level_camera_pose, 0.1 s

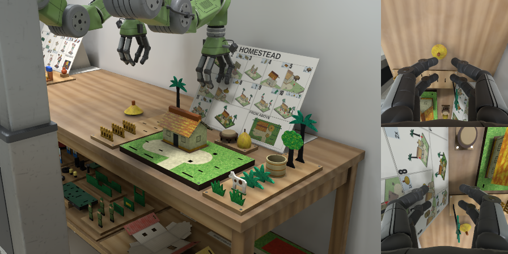R 82 385 1436, 1 100 -1, -73 0 -69, 58, tips 18 -37 147, 18 36 147, -18 36 147, -18 -36 147. L -202 351 1602, 0 100 -1, 72 0 69, 24, tips 19 20 147, 18 -20 147, -18 -20 147, -18 20 146. Base. Camera 535, 0 35 93, 100 0 0
R521596609501600499427500431058t500500500i500500500m500500500r500500500 L449588651500600499572500569024t500500500i500500500m500500500r500500500 B500500500

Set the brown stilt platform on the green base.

R521596608500600500427500431058 L450587649500600500572500569024 B481464500
